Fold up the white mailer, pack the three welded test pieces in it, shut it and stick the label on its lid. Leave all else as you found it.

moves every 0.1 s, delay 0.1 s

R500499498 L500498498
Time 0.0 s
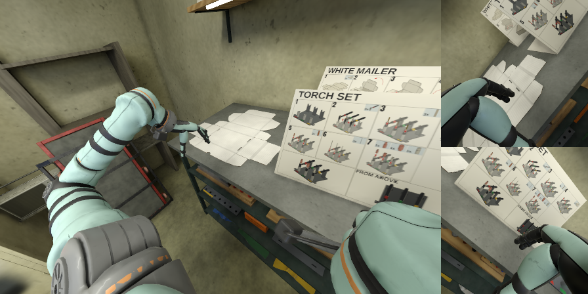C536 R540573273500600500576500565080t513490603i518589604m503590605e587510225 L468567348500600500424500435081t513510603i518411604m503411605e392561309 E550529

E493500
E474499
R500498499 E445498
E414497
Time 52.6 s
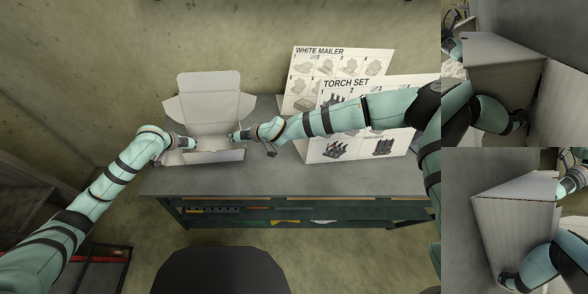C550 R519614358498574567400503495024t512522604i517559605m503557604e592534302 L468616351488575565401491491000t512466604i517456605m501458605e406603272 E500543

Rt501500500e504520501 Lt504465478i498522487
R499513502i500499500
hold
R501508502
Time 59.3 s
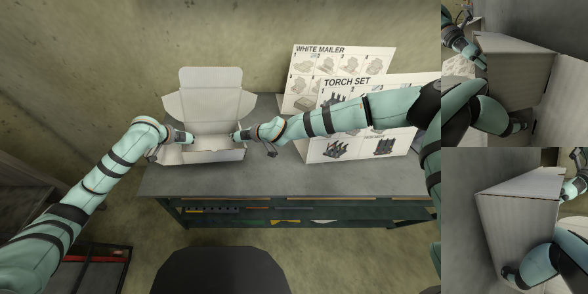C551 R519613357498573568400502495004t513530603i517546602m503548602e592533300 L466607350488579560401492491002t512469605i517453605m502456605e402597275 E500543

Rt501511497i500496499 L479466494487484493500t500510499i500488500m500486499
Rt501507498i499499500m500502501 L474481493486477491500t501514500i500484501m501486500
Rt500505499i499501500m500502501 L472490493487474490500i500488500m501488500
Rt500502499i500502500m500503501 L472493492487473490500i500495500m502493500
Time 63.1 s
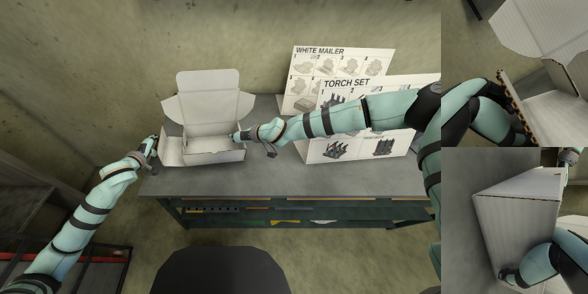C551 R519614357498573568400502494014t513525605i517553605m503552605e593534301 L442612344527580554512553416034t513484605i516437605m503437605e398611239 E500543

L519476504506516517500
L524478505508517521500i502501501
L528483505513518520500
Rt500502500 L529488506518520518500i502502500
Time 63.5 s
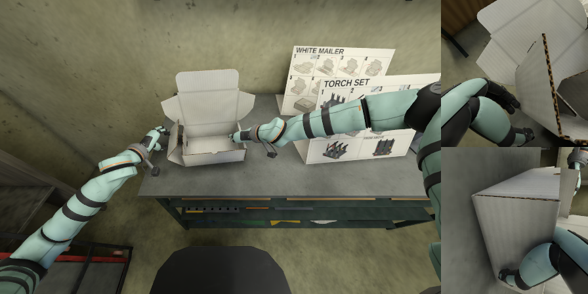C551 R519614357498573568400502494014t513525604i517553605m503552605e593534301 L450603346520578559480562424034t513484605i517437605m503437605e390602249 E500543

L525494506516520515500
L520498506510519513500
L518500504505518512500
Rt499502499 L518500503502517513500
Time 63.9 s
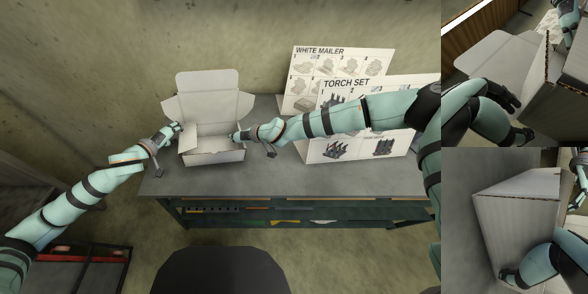C551 R519614357498573568400502494014t513526605i517553605m503552605e592534301 L459600349520569569449568447034t513484605i518437605m503437605e386594257 E500543

L516503503499518520500
L511506504497519528500
L506507503498517531500
Rt500502500 L503507503500514529500t500498500
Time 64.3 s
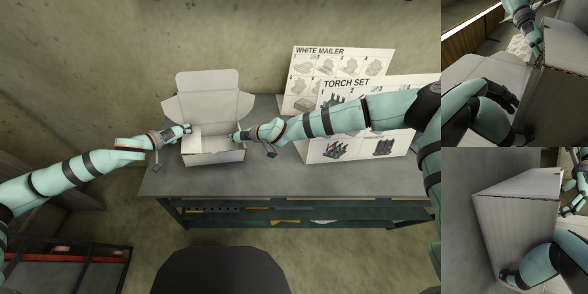C551 R519614357498573568400502494014t512526604i517553605m503552605e592534301 L467602351517574565417546469035t512485605i519438605m503437605e382571273 E500543

L502504501500508519500
L501501500i499500500
hold
hold
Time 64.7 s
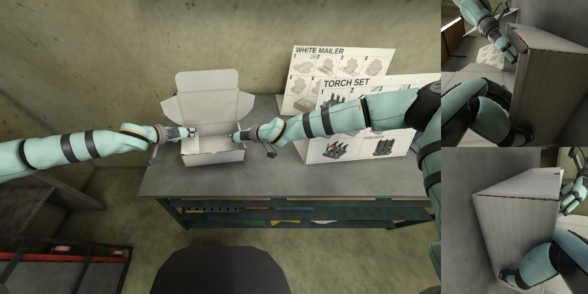C551 R519614357498573568400502495013t512526604i517553605m503552605e592534301 L467604351504577564404521481034t513484605i518438605m503437605e384555281 E500543

hold
L501504499501502505500t500497500m500502500
L501508498502503509500t500495500m500505500
Rt501502500 L501509499502502508500t500495500
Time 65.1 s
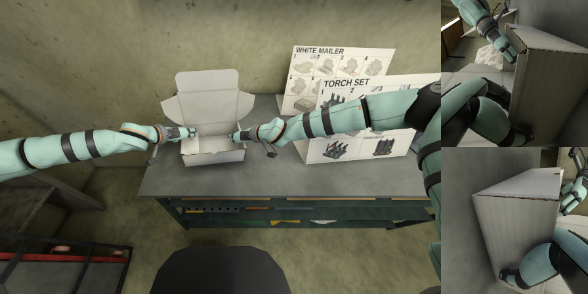C551 R519614357498573568400502494013t512526604i517553605m503552605e592534301 L467605351503577564403518482033t512484605i517437605m503438605e384555282 E500543

L500509499502501507500t501500500m500505500
L499509499501500507500t501499500m501500500
L499508499501500508500t502485496i500509498m500503499
L500506499502500508500t503472490i500518495m500508497
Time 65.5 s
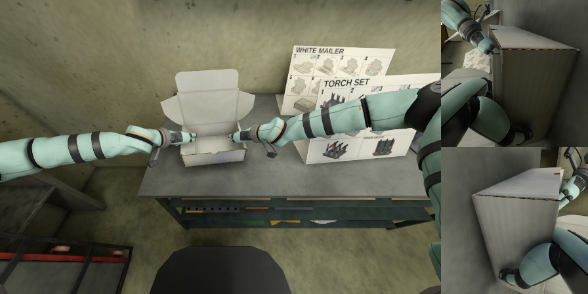C551 R519614357498573568400502494013t513526605i517553605m503552605e592534301 L466609351495575566402508484029t513482605i517437605m503442605e386556283 E500543

L501505498503499507500t504465484i500523492m500512495
Rt500502499 L501503498502499504500t504469485i500520493
L502502498t505470485i499519493m501510496
Rt500502499 Lt506471486m501509497
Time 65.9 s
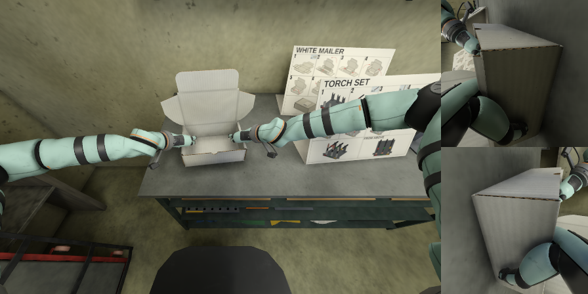C551 R519614357498573568400502494014t513526605i517553605m503552605e593534301 L465611351487572569401499483013t511472602i518445604m503447603e387557284 E500543

L504500499499501500500t507474487i499516494
Lt507476489i500514495m500507497
Lt506480492i500510497m500505498
L503500499t504486495i499506498m500503499
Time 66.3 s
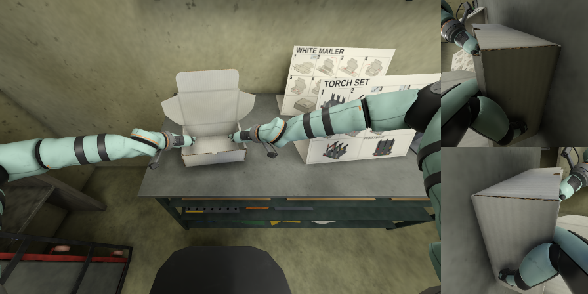C551 R519614357498573568400502494014t513525604i517553605m503552605e593534301 L465611351487572568401498484012t511472602i518447604m504448603e387557285 E500543

L502501499t501495499i499502500m500501500
L502502499t500501500i500500499m501500500
Rt500503500 L501504499500500500500i500499500m500499500
L500506499t501501500i501499500m500498500
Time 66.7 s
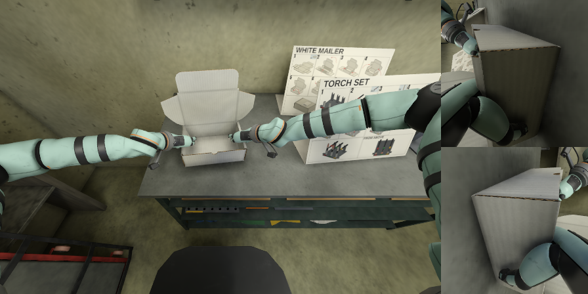C551 R519614357498573568400502494014t513526604i517553605m503552605e592534301 L465612351488572568401498484016t510474603i517445604m504447604e387557285 E500543

L499508499t501501500i500498500m500498500
L499511500m500498500
L499513500t501500499m500498499
L499514501i500499500
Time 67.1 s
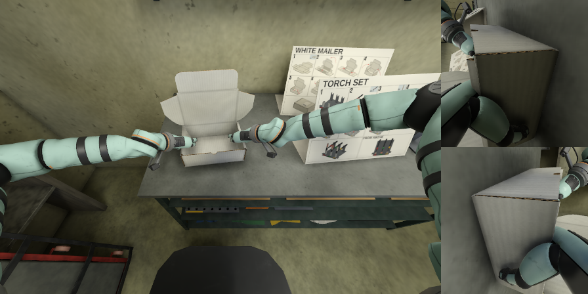C550 R519614358498573568400502494013t513526605i517553605m503552605e592534302 L465613351487574567401498483021t510477603i517443604m504444604e387557285 E500543

L500515502
L500515502
L500514502t502497500m500500501
R500500501500500500500t501502499 L500500502500500500500t502498500m500499501
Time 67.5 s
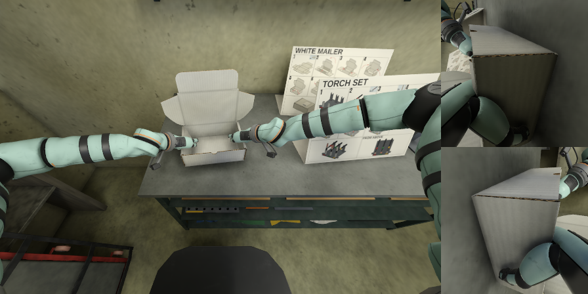C550 R519614358498573568400502494013t512526605i517553605m503552605e592534302 L466614351487575564401498483023t510478603i517442604m504443603e388557287 E500543

L499499502t502497499
L500499502
hold
hold
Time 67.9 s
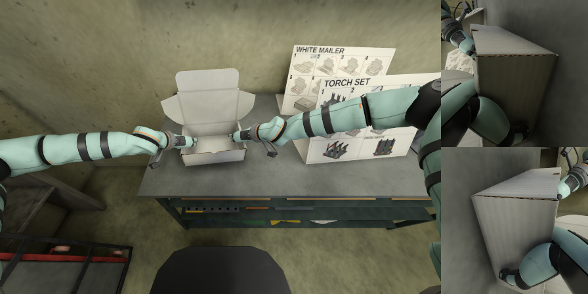C551 R519614357498574567400502495013t513526604i517553605m503552605e592533301 L466614350487577562401497483023t511477602i518441604m504443604e388555286 E500543

L500501500506500500500
L500501501508501500500t500498500
L499498500i501501500
L499496499t499497500
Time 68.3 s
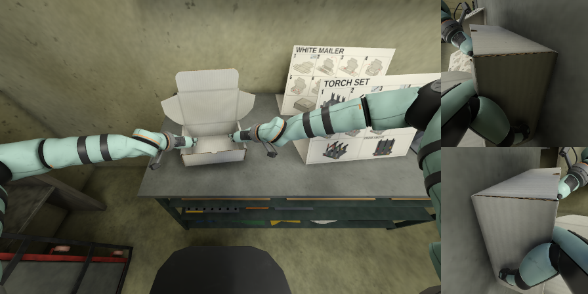C551 R519614357498573568400502495013t513526604i517553605m503552605e592533301 L466613350488574566401498484023t512477602i518441604m504442604e387557285 E500543

Rt500502500 Lt499497499
L500497500t499497499
L500498499502500500500t499497499i499502499
Lt499497499
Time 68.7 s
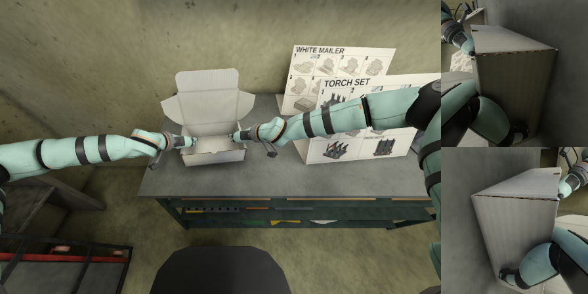C551 R519614357498573568400502495013t513526605i517553605m503552605e592533300 L466612350488573568401498484022t512476602i519441604m504442604e387557284 E500543

hold
Lt501503502i500497501m500501501
Rt500501499 L500499500t501505502m500503501
L500499501t501505502i500496501
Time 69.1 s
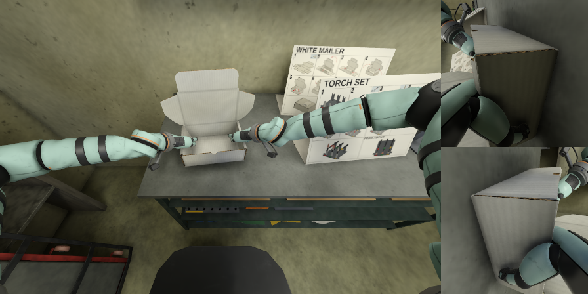C551 R519614357498573568400502495013t513526605i517553605m503552605e592533300 L466612350488572568401498484024t512478603i518440604m504443605e387557284 E500543

L500499501t501496500i500502500m500501500
Lt502480495i499512498m500504498
Rt499501500 Lt504467487i499520494m500508496
Lt504469485i499520493m500511495
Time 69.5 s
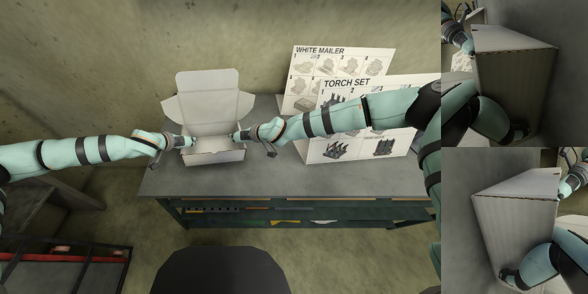C551 R519614357498573568400502495014t513526604i517553605m503552605e592533301 L465612351488572568401498484017t513474603i517444604m504445604e387557284 E500543

Lt504469484i500515494m500510496
Lt503470484i500508497m500507498
Rt500503500 Li500508498m500505500
hold
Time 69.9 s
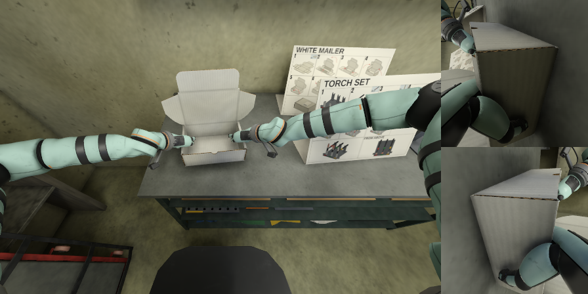C551 R519614357498573568400502495014t513525604i517553605m503552605e592533301 L465612351486572568402497483004t513470603i517454601m504453601e387557284 E500543

L502500499m500505498
L501502499
L500504499t503470483
L500508499
Rt500503499 L500510499
